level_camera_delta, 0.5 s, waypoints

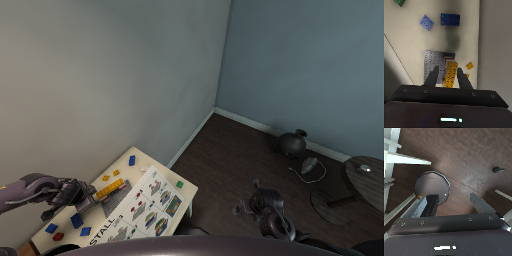R 249 689 115, 0 100 0, 100 0 2, 110. L -454 672 167, -16 97 17, -66 -23 71, 45. Base. Camera 805, 0 75 67, 100 0 0

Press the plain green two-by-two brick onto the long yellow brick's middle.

R500500500500500500500 L439535382490484488500 B500500500
